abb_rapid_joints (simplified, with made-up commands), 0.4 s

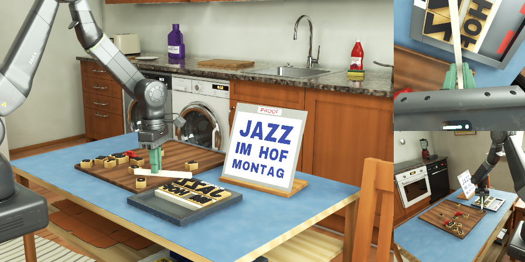R joints 15 42 97 -3 41 52, 483 -190 74, 0 -4 -100, -91 -42 1, 11. Torso joints 462. Base. Camera -381 -1232 530, 68 69 -25, 71 -71 -1
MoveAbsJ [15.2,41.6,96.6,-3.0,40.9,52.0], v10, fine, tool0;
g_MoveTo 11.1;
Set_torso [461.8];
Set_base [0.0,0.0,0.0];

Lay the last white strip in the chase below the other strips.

MoveAbsJ [25.7,40.9,100.7,-5.0,36.8,59.7], v300, fine, tool0;
g_MoveTo 8.1;
Set_base [-0.2,-0.2,0.0];
